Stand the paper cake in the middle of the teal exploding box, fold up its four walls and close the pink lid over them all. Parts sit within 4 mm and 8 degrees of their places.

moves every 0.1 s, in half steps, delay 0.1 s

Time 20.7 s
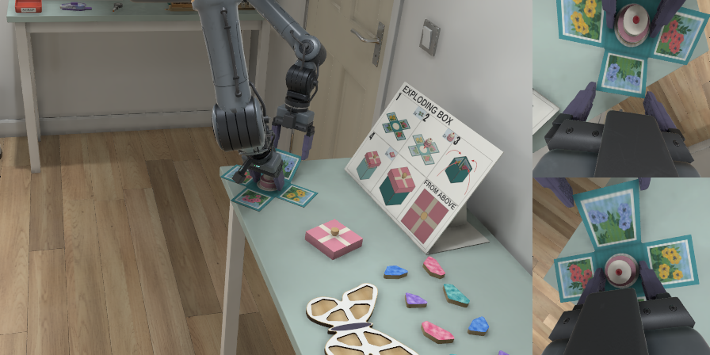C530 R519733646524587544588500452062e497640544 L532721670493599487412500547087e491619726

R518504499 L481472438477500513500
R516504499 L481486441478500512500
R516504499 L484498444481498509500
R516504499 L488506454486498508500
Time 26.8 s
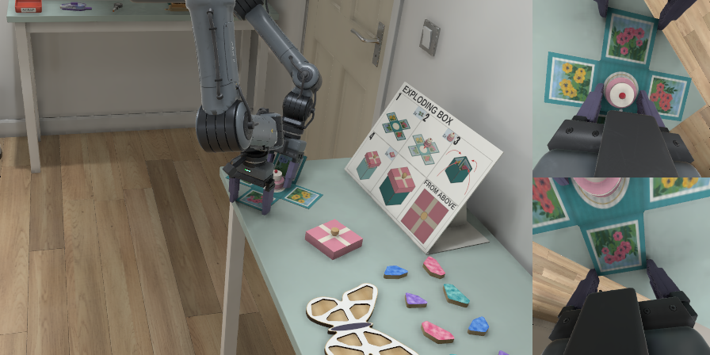C530 R507735618500600500587500450087e490640541 L523733647479591464413500550061e492626710

R504464507507500496500
R508454514513500493500
R515450525517500489500
R521448538522500488500
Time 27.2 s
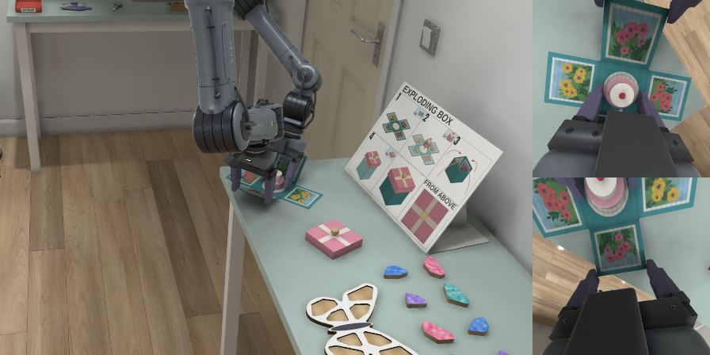C530 R508727619503600505587500450087e489639537 L523733647479591465413500550061e492626710

R529454549523500487500
R534464558525500485500
R534480558523500487500
R532494555519500488500e533496513
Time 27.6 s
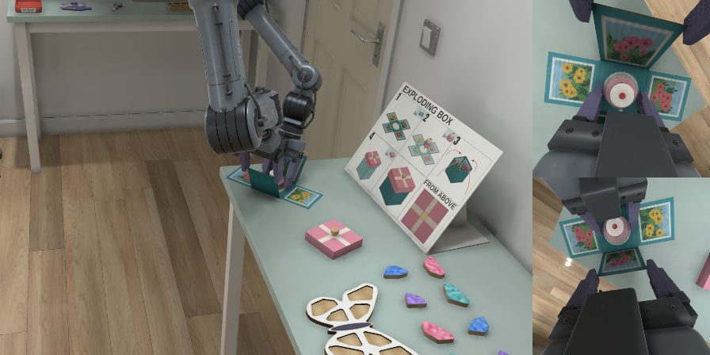C530 R514716631514596523587500450087e495636533 L523733647479591465413500550061e492626710

R525502545514500492500e528500515
R520508533512500495500
R512508522507500496500
R504506507503500497500
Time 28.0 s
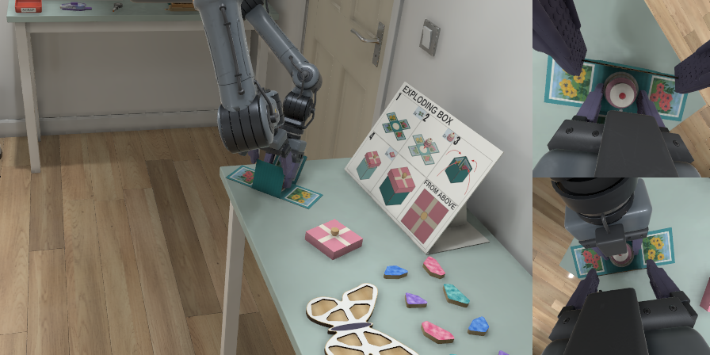C530 R519716640519592533587500450087e500636536 L523733647479591465413500550061e492626710

R500504500
hold
hold
R499504499500500500507
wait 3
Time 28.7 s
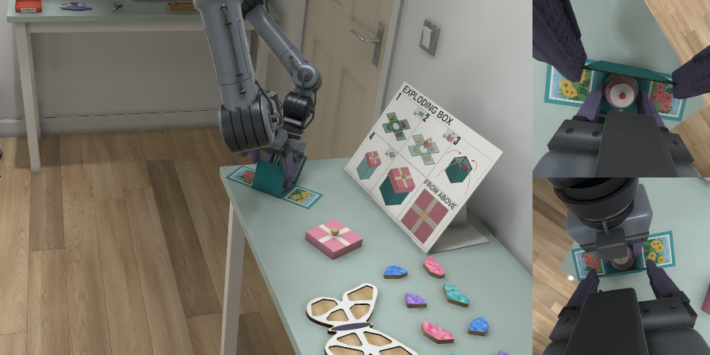C530 R520716641520592534587500450087e500636537 L523733647479591465413500550061e492626710

hold
hold
R499498496500494500500 L500492508501496499500
R500494489500484500500 L505466520503492497500
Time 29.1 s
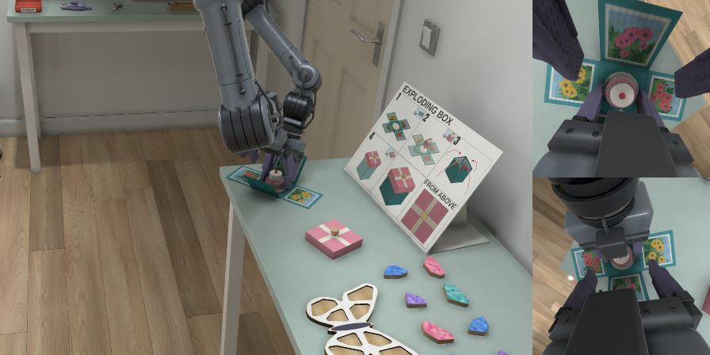C530 R520717640520592534587500450094e500636537 L523733647479591465413500550061e492626710

R502494487500476500500 L510440532504484499500
R505494487500470500500 L514428539504478499500
R505496493500468500500 L504438540507472499500
R504498496500466500500 L494458535507468499500
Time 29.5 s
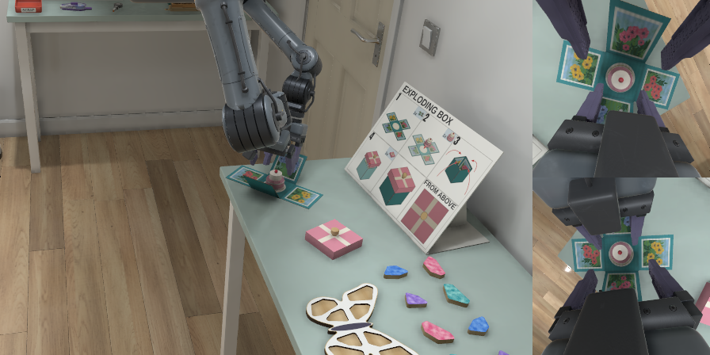C530 R520715638515592537593500463094e503634534 L525724652484592465409500542062e489623722

R507498496500466500500 L485478528507466499500
R510498499500468500500 L483488523508464500500
R510498502500468500500 L483492523508464500500
R508498503501466501500 L482494525508466500500
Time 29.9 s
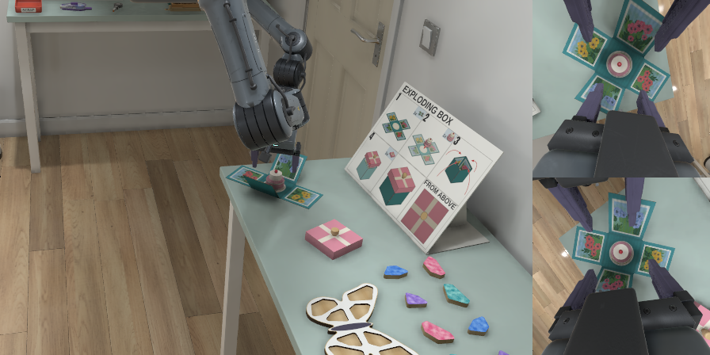C530 R522715637504592540600500491094e509632534 L523716660494595469401499515062e480623733

R510500502501466501500 L481496523508466500500
R510500502500468500500 L478498520508466500500
R508498503500468500500 L477498519508466500500
R507498505500466500500 L475500517508464500500
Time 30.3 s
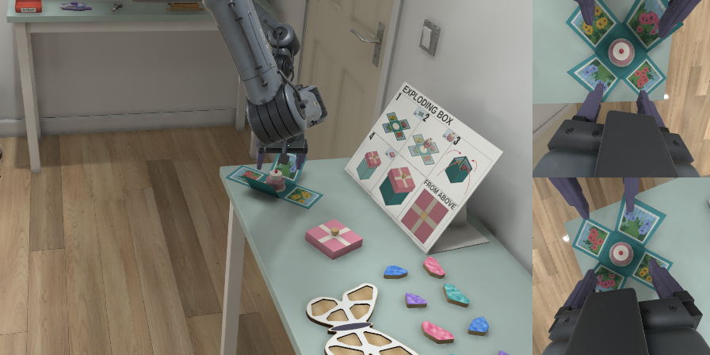C530 R524714638494592540599500516094e515630538 L518714665502597474401499488062e472623738

R508498503500466500500 L473500512508464500500
R508500503499468501500 L468502510508466503500
R507500505499468501500 L467506506508466503500e480506502
R507498507500468500500 L466508504508466503500
